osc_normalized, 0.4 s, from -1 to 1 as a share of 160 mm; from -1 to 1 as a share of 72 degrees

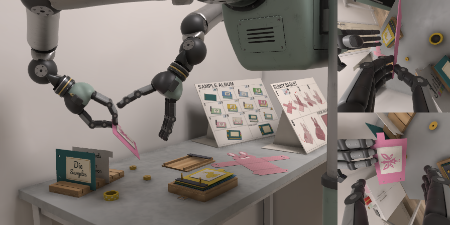R 416 104 218, 36 53 -77, -44 -63 -64, 126, tips 0 -76 145, 23 74 146, 0 73 147, -23 74 146. L 516 136 209, -46 -59 -66, 47 47 -75, 0, tips 0 7 145, 23 -7 146, 0 -7 146, -23 -7 146. Base. Camera -289 830 376, 64 -76 -14, -77 -64 -4

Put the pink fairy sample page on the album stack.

[-0.003, 0.003, 0.001, 0.000, 0.000, 0.000, -1.00, 0.000, 0.000, 0.000, 0.000, 0.000, 0.000, 0.000, 0.000, 0.000, 0.000, 0.000, 0.000, -0.106, -0.049, 0.084, 0.005, 0.063, 0.071, 1.00, 0.000, 0.000, 0.000, 0.000, 0.000, 0.000, 0.000, 0.000, 0.000, 0.000, 0.000, 0.000, 0.000, 0.000, 0.000]
